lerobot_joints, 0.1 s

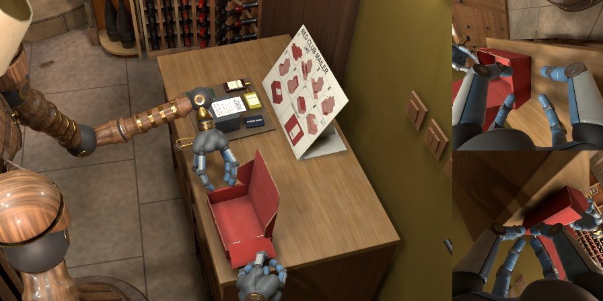R joints 95 46 -114 106 91 -38 -73, 622 -219 861, 51 72 -47, 7 51 86, 22, tips 0 -21 179, 21 0 179, 0 21 179, -21 0 179. L joints 53 21 -57 96 63 -100 -31, 608 125 856, -6 -69 -72, -66 57 -49, 82, tips 0 49 179, 52 -3 179, 2 -52 180, -49 0 179. Torso joints 411. Base. Camera 224 -901 2329, 24 59 -77, 93 -38 0
{"right_j1.pos": 95.1, "right_j2.pos": 46.3, "right_j3.pos": -114.2, "right_j4.pos": 105.6, "right_j5.pos": 91.2, "right_j6.pos": -37.5, "right_j7.pos": -73.1, "right_grip.pos": 11, "right_thumb_x.pos": 0.0, "right_thumb_y.pos": -20.8, "right_thumb_z.pos": 179.1, "right_index_x.pos": 20.6, "right_index_y.pos": -0.2, "right_index_z.pos": 178.9, "right_middle_x.pos": 0.2, "right_middle_y.pos": 20.8, "right_middle_z.pos": 178.9, "right_ring_x.pos": -20.9, "right_ring_y.pos": 0.0, "right_ring_z.pos": 179.2, "left_j1.pos": 52.8, "left_j2.pos": 21.3, "left_j3.pos": -57.4, "left_j4.pos": 95.7, "left_j5.pos": 63.1, "left_j6.pos": -99.6, "left_j7.pos": -31.4, "left_grip.pos": 42, "left_thumb_x.pos": 0.0, "left_thumb_y.pos": 49.5, "left_thumb_z.pos": 178.9, "left_index_x.pos": 51.8, "left_index_y.pos": -3.2, "left_index_z.pos": 179.4, "left_middle_x.pos": 2.1, "left_middle_y.pos": -52.3, "left_middle_z.pos": 179.5, "left_ring_x.pos": -49.4, "left_ring_y.pos": 0.3, "left_ring_z.pos": 178.9, "t1.pos": 411.3, "forward.pos": 0.0, "left.pos": 0.0, "turn_left.pos": 0.0}

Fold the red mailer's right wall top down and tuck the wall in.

{"right_j1.pos": 95.0, "right_j2.pos": 46.3, "right_j3.pos": -114.1, "right_j4.pos": 105.6, "right_j5.pos": 91.2, "right_j6.pos": -37.5, "right_j7.pos": -73.0, "right_grip.pos": 11, "right_thumb_x.pos": 0.0, "right_thumb_y.pos": -21.0, "right_thumb_z.pos": 179.4, "right_index_x.pos": 21.2, "right_index_y.pos": -0.4, "right_index_z.pos": 179.1, "right_middle_x.pos": 0.0, "right_middle_y.pos": 20.9, "right_middle_z.pos": 179.3, "right_ring_x.pos": -20.8, "right_ring_y.pos": 0.0, "right_ring_z.pos": 179.2, "left_j1.pos": 52.6, "left_j2.pos": 21.2, "left_j3.pos": -58.1, "left_j4.pos": 95.8, "left_j5.pos": 61.6, "left_j6.pos": -99.5, "left_j7.pos": -31.1, "left_grip.pos": 34, "left_thumb_x.pos": 0.0, "left_thumb_y.pos": 49.2, "left_thumb_z.pos": 178.8, "left_index_x.pos": 43.7, "left_index_y.pos": 8.0, "left_index_z.pos": 177.9, "left_middle_x.pos": -5.5, "left_middle_y.pos": -42.8, "left_middle_z.pos": 177.6, "left_ring_x.pos": -49.5, "left_ring_y.pos": 0.3, "left_ring_z.pos": 178.9, "t1.pos": 410.6, "forward.pos": -0.1, "left.pos": 0.0, "turn_left.pos": 0.0}
